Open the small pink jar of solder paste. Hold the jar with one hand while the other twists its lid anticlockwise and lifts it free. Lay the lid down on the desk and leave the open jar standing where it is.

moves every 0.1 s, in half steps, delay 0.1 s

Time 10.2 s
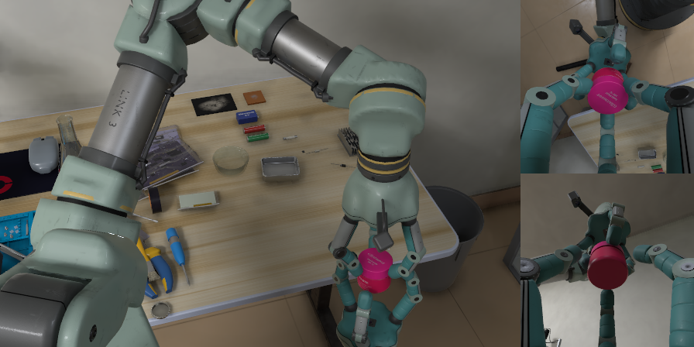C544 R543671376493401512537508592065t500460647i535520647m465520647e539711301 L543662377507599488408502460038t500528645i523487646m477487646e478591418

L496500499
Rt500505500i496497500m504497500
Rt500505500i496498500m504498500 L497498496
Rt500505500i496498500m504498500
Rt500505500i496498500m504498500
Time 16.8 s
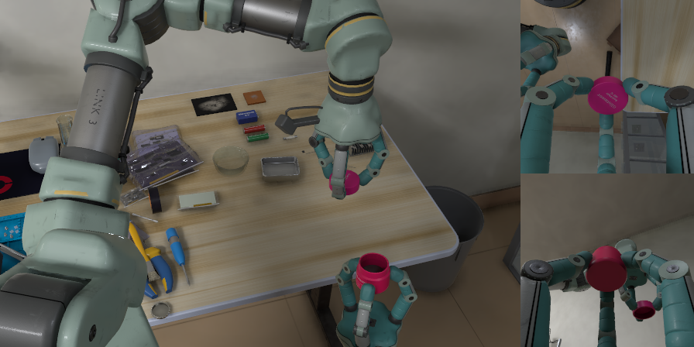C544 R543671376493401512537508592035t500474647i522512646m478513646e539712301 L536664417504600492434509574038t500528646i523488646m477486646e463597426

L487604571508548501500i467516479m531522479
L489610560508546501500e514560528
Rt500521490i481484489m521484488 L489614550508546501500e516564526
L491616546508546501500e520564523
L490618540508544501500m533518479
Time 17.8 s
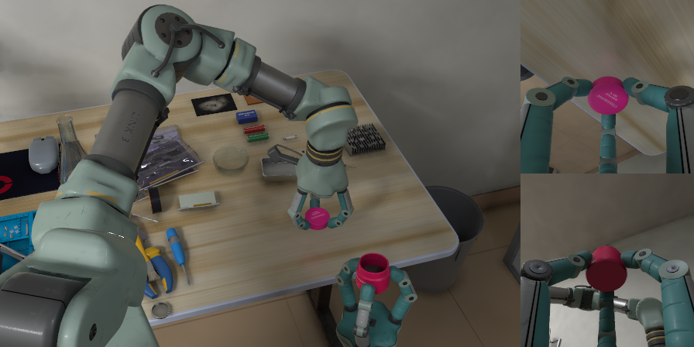C544 R543671376493401512537508592035t500474647i522512646m478512646e539712301 L531714442500600500494500600038t500527646i521486646m476488646e470620434

L496548501
L498534498
L500516498
hold
hold
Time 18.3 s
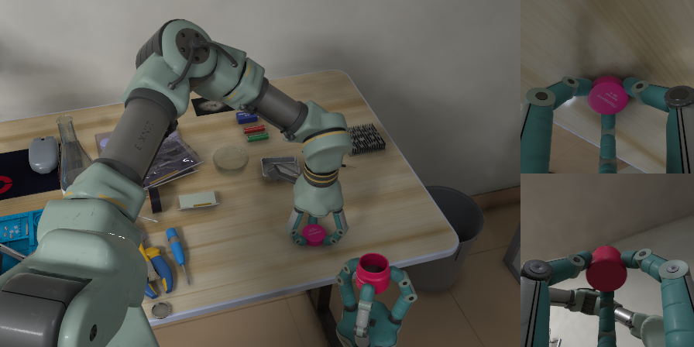C544 R543671376493401512537508592035t500474647i522512646m478512646e539712301 L531725443500600500498500600038t500528646i522486646m476488646e474625435

Li469520479m534517479
hold
hold
Rt500522490i481485490m520483488
hold
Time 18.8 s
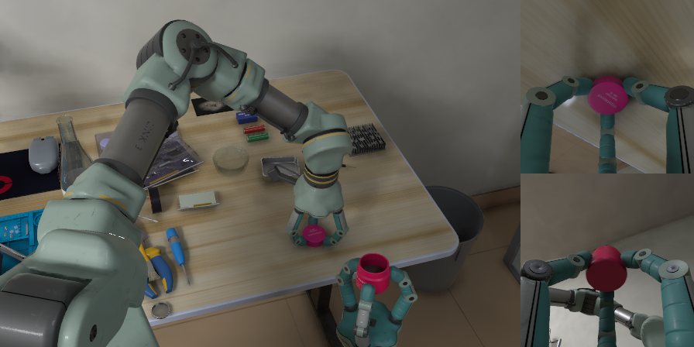C544 R543671376493401512537508592035t500474647i522512646m478512646e539712301 L531725443500600500498500600038t500528646i522487646m477487646e474625435

hold
hold
Lt500486495i482509492m518511492
Lt500501500i499500500m500501500
Lt500501500i501499500m499499500
L500494498t500502500i502499500m498499500
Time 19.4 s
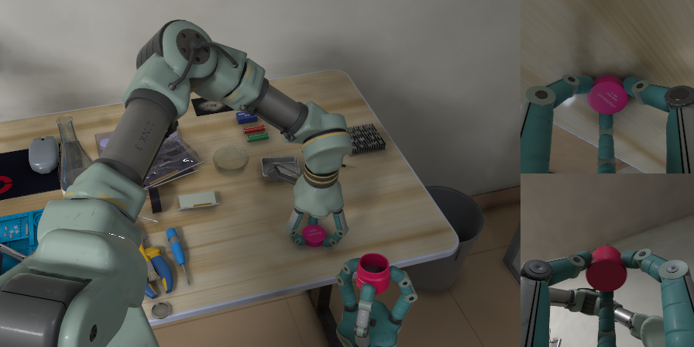C544 R543671376493401512537508592035t500474647i522512646m477512646e539712301 L531725443500600500498500600040t500528646i524488646m477485646e474625435

L499486496t500503500i502499500m497498500
L499476496t500508500i508495500m492496500
L499460496t500509500i508494500m492497500
L499444496t500505500i506495500
L499424492
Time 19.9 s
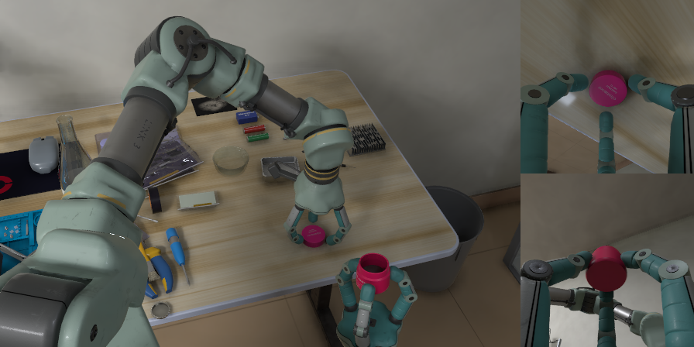C544 R543671376493401512537508592035t500474647i522512646m477512646e539712301 L531722443500600500497500600056t500537646i531484647m470481647e473623434

L500410486500502500500
L501394478498502500500e478452489
L504384471496504499500
L503378467496504499500
L504376463495506497500
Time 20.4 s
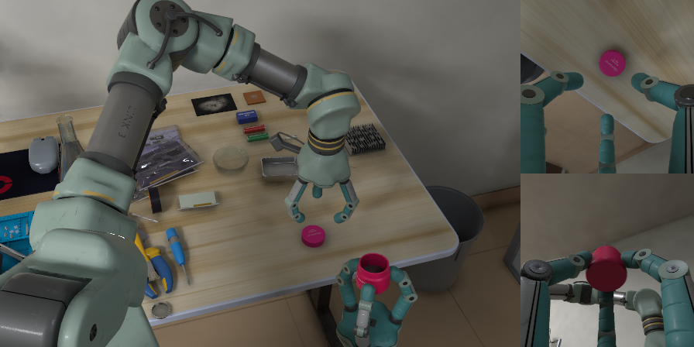C544 R543671376493401512537508592035t500474647i522512646m477512646e539711301 L532702440501600499499501600061t500538646i533481647m467481647e468612432

L506376459496506499500
L507378454496506499500
L508380448496506499500e492450473
L509384440495506497500
L509394430495506497500
